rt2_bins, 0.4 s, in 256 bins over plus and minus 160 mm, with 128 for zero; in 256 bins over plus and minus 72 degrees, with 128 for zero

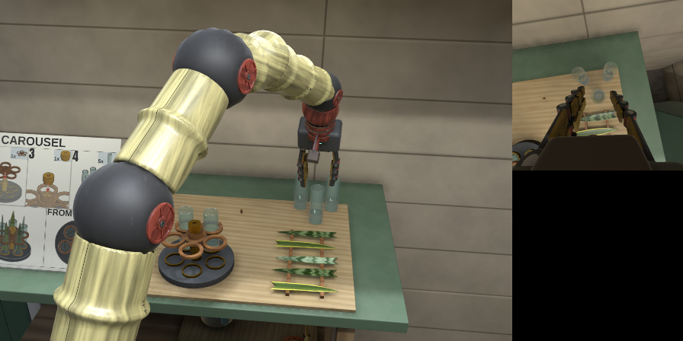R 601 -552 1004, 33 -18 -93, -49 -87 0, 53. Camera -454 -66 1665, 83 -26 -49, -29 -96 1

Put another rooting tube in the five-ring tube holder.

0 128 127 106 128 128 128 152
